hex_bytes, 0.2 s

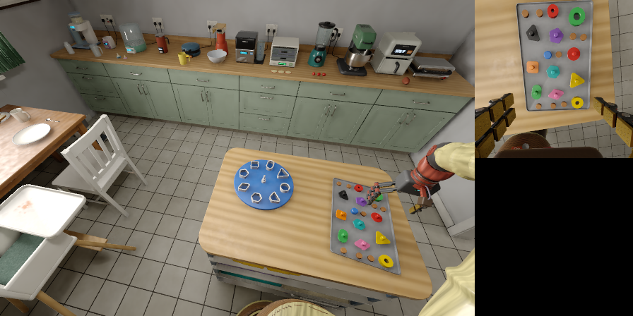R 569 671 348, 0 100 0, 94 0 -33, 132. Base. Camera 916, 0 75 66, 100 0 0

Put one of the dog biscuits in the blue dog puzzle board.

7BE7F78498098138384DA800800800
